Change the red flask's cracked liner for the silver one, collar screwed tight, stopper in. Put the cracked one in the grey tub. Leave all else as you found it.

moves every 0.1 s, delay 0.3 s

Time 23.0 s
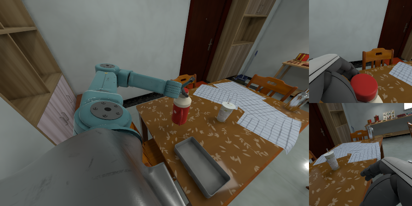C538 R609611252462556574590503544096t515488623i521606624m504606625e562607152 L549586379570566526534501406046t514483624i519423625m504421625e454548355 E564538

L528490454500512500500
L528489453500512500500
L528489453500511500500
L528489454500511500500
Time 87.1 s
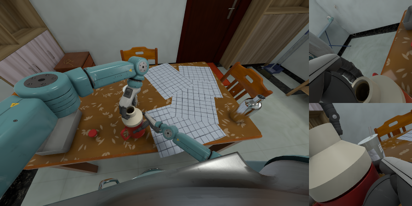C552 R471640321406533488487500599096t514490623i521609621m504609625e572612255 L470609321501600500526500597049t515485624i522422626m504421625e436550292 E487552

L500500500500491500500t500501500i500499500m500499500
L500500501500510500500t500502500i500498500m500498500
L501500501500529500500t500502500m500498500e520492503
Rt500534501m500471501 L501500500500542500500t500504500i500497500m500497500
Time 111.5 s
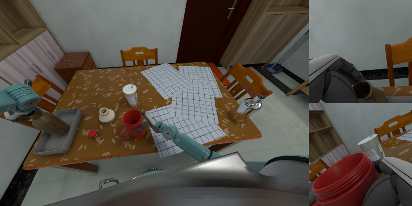C552 R471640321406533488487500599096t515488623i521611621m504609626e572612255 L346613319476590537584500554034t516479625i521431625m504429625e373539250 E487552

Rt501500500i500501498 L501480500500501500500t500502500i500497500m500497500
Rt501494497i500510493m500507494 L504468501499502500500t499508500i500491500m500492500e498483495
R502499500t500487492i500516488m500508493 L510464504498504500500t499513500i500485500m500488500e499483496
R509496502t498489493i500512492m500506495 L523477509496510501500t499510500i500488500e501487500
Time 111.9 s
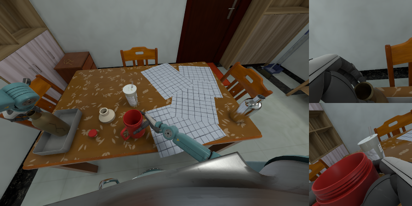C552 R471640320406533488487500599096t515485622i521612619m504612624e572612255 L346609319476590537584500554039t516481625i521428625m504427625e373537249 E487552

R519494503t498495496i500504498m500502498 L534495513494515501500i500494500
R533489504t500500499i500498503 L540510516493518501500
R544485505t501502501i500499501m500497502 L541518517493518500500m500499500
R550482506500502500500t501507504i500495504m500491505 L541523516493518500500
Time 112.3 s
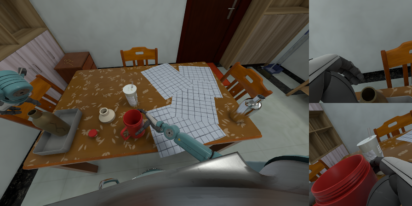C552 R475639321407533488487500599096t514474615i521626610m504619618e576612255 L355600322480591535591503542062t515492625i521414625m504415625e374532250 E487552

R551482507499505500500t500510506i500490507m500488507 L541524517493518500500
R551483507499509499500i500488508m500488505 L539524516493519500500
R551484507498513498500t500506503i500488508m500489503 L537524516493519500500
R551484507498517498500t500503502i500489507m500489501 L535523516493518501500
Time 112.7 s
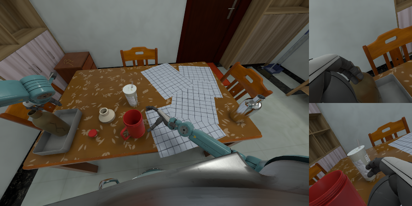C552 R495632324406534491491500600096t515480619i521621615m504611622e593606253 L373609329488595529598507516063t515493625i521414626m504414625e378534258 E487552

R550485507498519498500t500504502i500489505m500488500 L533524516494518501500
R549487507498519497500t500508503i500487504m500488500 L532523516494519500500
R548488506498519497500t500512502i500489502m500488500 L530523515493519500500
R549487506498519497500t500511501i500491500m500488500 L528523515493518500500e518507518
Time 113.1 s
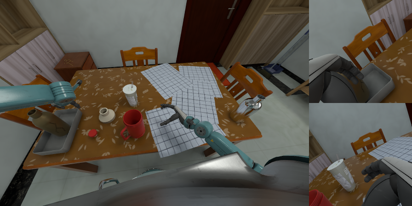C552 R517625328408537511513503599096t515486622i521607624m505597625e595604236 L388619335494597522599509488063t515493625i521414626m504414625e384538267 E487552

R550487506497519496500t500509500i500489500m500495500 L527523516493518500500
R551488506497519496500t500510500i500489500m500495500e479502479 L526522516493518500500
R551488505497518496500t500512500i500488500e482501485 L524522515494518501500
R552487504497517496500t500512500i500495500e489501491 L523522514494518501500
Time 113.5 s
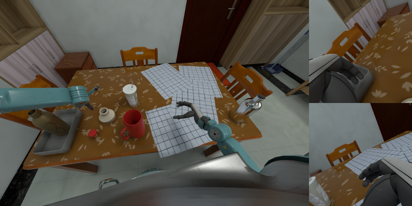C552 R538620331416542534540505592074t515499624i521592625m505583625e589604222 L400629342499599512592506461063t515493625i521414626m504414625e392542275 E487552

R553487504496516496500t500504500i500495500e495500496 L521522513494517500500e515517508
R553488503496515496500t500504500 L515518509495513500500e509517504
R552488502496514496500i500497500m500498500 L508513506497508500500e505514501
R552489502496513495500t501513499i500491499m500495499 L504507503499504500500
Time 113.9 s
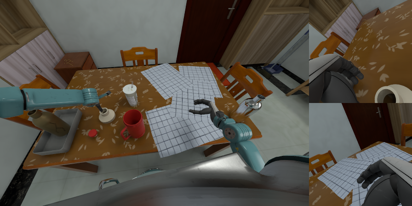C552 R561615333429549551561506579055t515511624i521582625m505581625e585605218 L410639347500600503579502438063t515493625i521414626m504414625e399548280 E487552

R553489502496512495500t500501500i500499500m500499500 L501502501
R553489501495511496500i500502500m499501500
R553489500494511496500
R553489500494511495500e518493510
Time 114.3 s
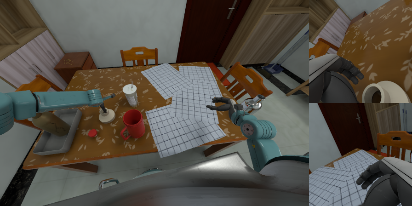C552 R584610334443556560576506565043t515518624i521576625m505578625e589603219 L413642349500600500574500432063t515493625i521414626m504414625e401551280 E487552

R553490500495510495500m500501500e519492510
R553490499495509496500e522490510
R554491498494508496500e523488510
R554491498493508495500
